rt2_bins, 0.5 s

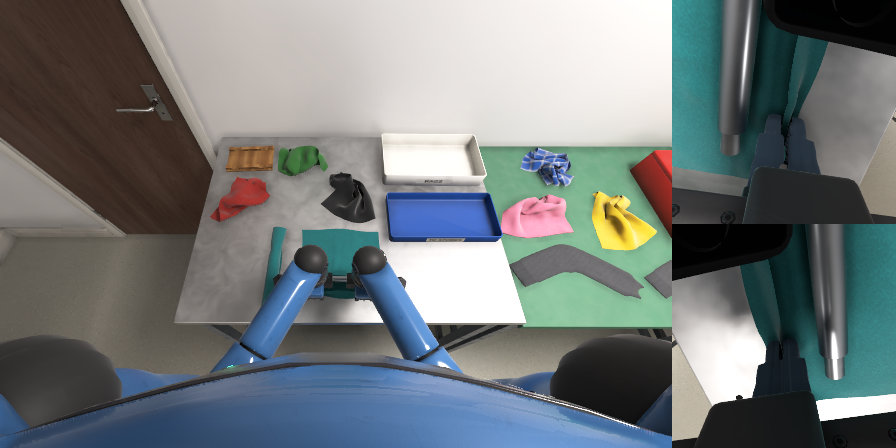R 357 -74 13, 0 0 -100, 100 -2 0, 2. L 360 55 13, 0 0 -100, -100 3 0, 7. Base. Head 0 60. Camera 95 0 865, 50 0 -87, 0 -100 0

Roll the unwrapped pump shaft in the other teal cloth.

0 130 128 139 128 128 128 255 131 128 139 128 128 128 240 128 128 128 128 128
